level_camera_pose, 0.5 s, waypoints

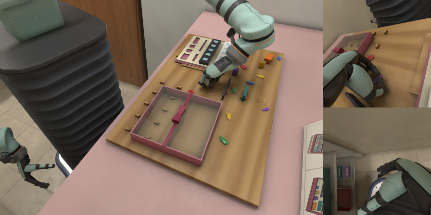R -427 704 311, 88 47 -3, -44 80 -41, 81, tips 13 -10 103, 18 89 104, 3 90 105. L 139 439 493, -8 98 17, 86 -2 50, 2, tips 16 -28 91, 15 -47 92, 6 -38 52. Base. Camera 1255, -2 74 67, 100 2 0
R393676328588547497456580459081t500500500i500500500m500500500 L535610373492598517586498550002t500500500i500500500m500500500 B500500500

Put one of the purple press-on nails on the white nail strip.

L537610377492598517586498552001t500494497i501506497m500500501
